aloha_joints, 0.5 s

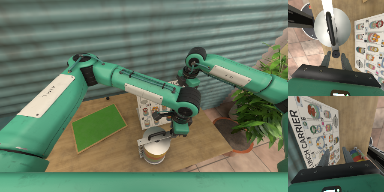R joints 79 47 -75 110 -95 99 130, 547 -215 282, 0 0 -100, -93 -38 0, 43. L joints 90 -3 -94 112 88 -87 -159, 341 -134 253, 1 0 -100, 100 -7 1, 35. Torso joints 727. Base. Head 0 48. Camera 135 -2 716, 67 0 -74, 0 -100 0
[1.570, -0.044, -1.636, 1.950, 1.536, -1.512, -2.783, 0.32, 1.373, 0.814, -1.305, 1.924, -1.660, 1.730, 2.265, 0.40, 0.727, 0.000, 0.000, 0.000, 0.000, 0.836]

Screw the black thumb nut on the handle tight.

[1.569, -0.045, -1.631, 1.948, 1.539, -1.517, -1.953, 0.32, 1.372, 0.814, -1.305, 1.924, -1.661, 1.729, 2.265, 0.40, 0.728, 0.000, 0.000, 0.000, -0.001, 0.836]
